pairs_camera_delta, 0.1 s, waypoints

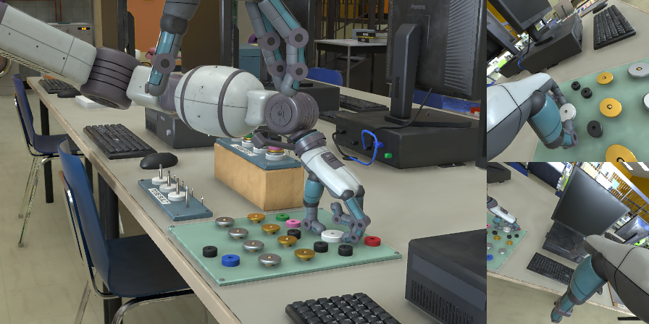R -23 -90 749, -1 97 23, 98 -4 19, 119, tips 21 -14 152, 30 130 154, 6 130 155. L 168 142 1262, 2 98 22, -74 -13 66, 22, tips 24 -28 133, 25 -88 135, 9 -53 89. Base. Camera 428, 1 -97 -23

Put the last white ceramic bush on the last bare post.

R: position x=+1 y=+0 z=+1 | L: position x=+0 y=-2 z=+0 grip=-15 thumb thumb_x=+0 thumb_y=-3 thumb_z=+0 index index_x=+0 index_y=+4 index_z=-1 middle middle_x=+0 middle_y=+0 middle_z=-3 | base forward=+0 left=+0 turn_left=+0.0
